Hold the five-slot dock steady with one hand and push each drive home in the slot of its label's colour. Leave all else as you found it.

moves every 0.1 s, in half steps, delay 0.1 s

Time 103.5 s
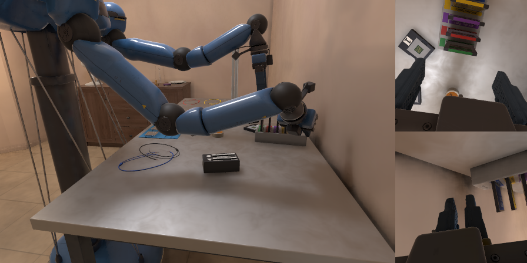C519 R587562425554561559426501567022e482544414 L565535475513599495467500406094e489504507

R495500491500498500540 L500502500
R499498498500500500540
R500498500500500500536
hold
hold
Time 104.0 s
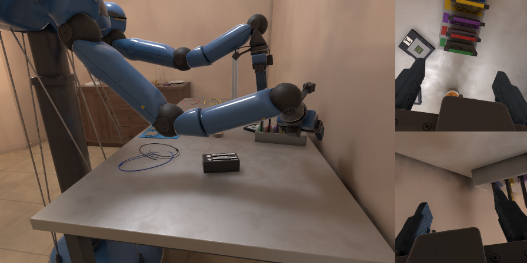C519 R586562423553560559425501566093e481545413 L565535475513599495467500406094e489504507

hold
hold
hold
hold
hold
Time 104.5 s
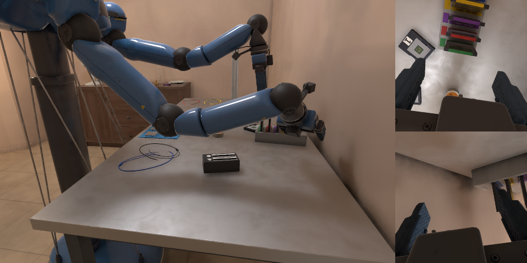C519 R586562423553560559425501566094e481545413 L565535475513599495467500406094e489504507

hold
hold
hold
hold
hold
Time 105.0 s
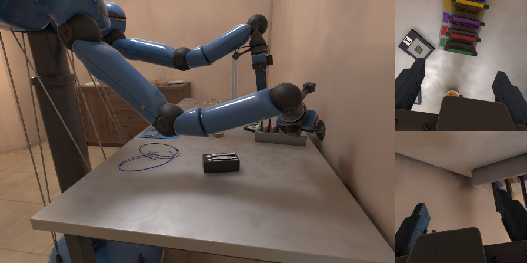C519 R586562423553560559425501566094e481545413 L565535475513599495467500406094e489504507

done
